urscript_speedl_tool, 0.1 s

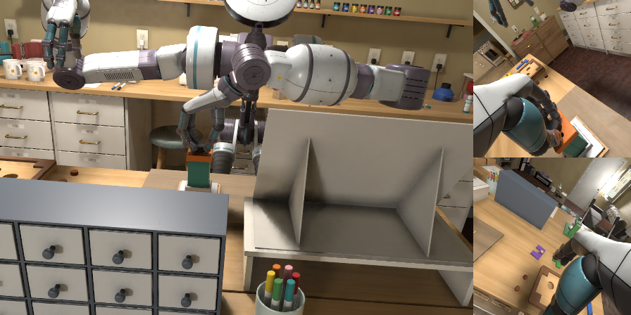R -461 228 1149, 0 100 0, -3 0 -100, 119, tips 21 -13 152, 30 130 154, 6 130 155. L -63 393 975, -1 100 -1, 96 1 -27, 14, tips 22 -41 152, 34 -78 155, 9 -74 154. Base. Camera 554, 3 40 92, 100 -8 0

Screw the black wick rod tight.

speedl(in_tool([0.000, 0.000, 0.000, 0.00, 0.00, 0.00]), a=5) # right
rq_move(0) # right
set_thumb([0.000, 0.000, 0.000]) # right
set_index([0.000, 0.000, 0.000]) # right
set_middle([0.000, 0.000, 0.000]) # right
speedl(in_tool([-0.006, -0.005, 0.004, -0.01, -0.02, 1.92]), a=5) # left
rq_move(255) # left
set_thumb([0.000, 0.000, 0.000]) # left
set_index([0.000, 0.000, 0.000]) # left
set_middle([0.000, 0.000, 0.000]) # left
set_base([0.000, 0.000, 0.00])
